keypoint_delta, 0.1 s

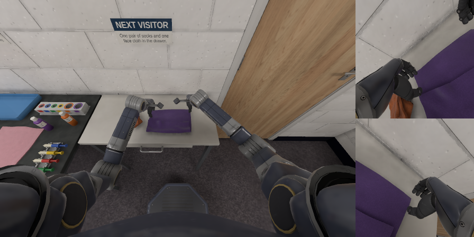R 74 603 505, -1 100 4, -7 -4 100, 40, tips 15 19 125, 21 74 125, 4 75 125, -12 75 122, -28 76 110. L -163 604 467, 0 100 0, -5 0 -100, 39, tips 15 -20 124, 21 -74 125, 4 -74 126, -13 -74 122, -28 -76 109. Base. Head 0 55. Camera 1459, 0 82 57, 100 0 0

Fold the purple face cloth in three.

R498500500500500499499500499t500500500i500500501l500500500 L498500506500501497502500506t500501500i500500500m500500500r500499500l500499500 B500500500
